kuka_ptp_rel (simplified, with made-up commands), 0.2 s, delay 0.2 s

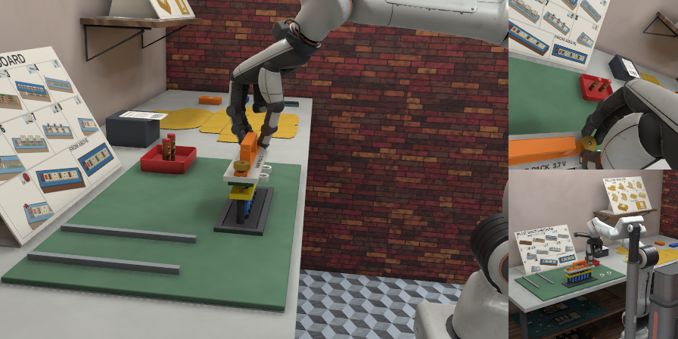R joints 1 -14 99 -42 75 17, 542 -63 129, 0 1 -100, 82 -57 0, 18, tips 20 46 176, 34 86 178, 9 85 177, -14 59 84, -31 58 76. Torso joints 196. Base. Camera 439 895 368, 10 -95 -30, -99 -12 4

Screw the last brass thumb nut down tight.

PTP_REL {A1 -0.29, A2 0.31, A3 -0.24, A4 -0.83, A5 0.97, A6 1.30}
GRIP(2.6)
SET_thumb({thumb_x 1.1, thumb_y 3.0, thumb_z -1.1})
SET_index({index_x -0.5, index_y -1.0, index_z -0.2})
SET_middle({middle_x 0.0, middle_y -1.5, middle_z -0.5})
SET_ring({ring_x -1.0, ring_y 1.5, ring_z -0.9})
SET_little({little_x -0.5, little_y 0.5, little_z -0.9})
